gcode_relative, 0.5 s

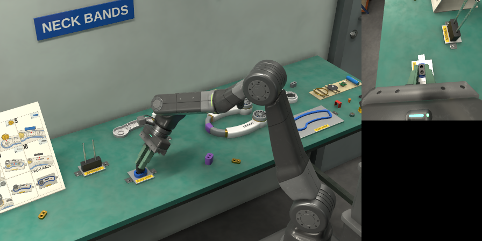R 511 357 856, 1 58 -81, 100 -1 1, 15. Base. Camera -733 936 1974, 71 -42 -57, -51 -86 0

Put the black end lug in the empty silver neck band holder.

G91 G1 X0.3 Y0.2 Z-15.3 A0.0 B0.0 C0.0 S0.2
